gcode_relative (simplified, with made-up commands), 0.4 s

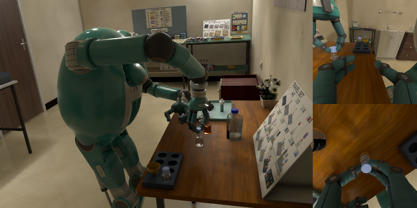R 428 -41 79, -3 -2 -100, -59 -80 3, 13, tips 0 -15 144, 12 16 146, -12 15 146. L 305 40 80, 3 -99 -16, -100 -3 1, 44, tips 0 31 145, 12 -31 147, -12 -30 146. Base. Camera 627 -1092 587, -32 88 -34, 95 31 -8

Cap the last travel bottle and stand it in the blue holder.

T1 G91 G1 X3.5 Y-1.8 Z-9.4 A-0.5 B0.5 C0.0 S0.0
T2 G91 G1 X0.0 Y0.0 Z0.0 A0.0 B0.0 C0.0 S44.8
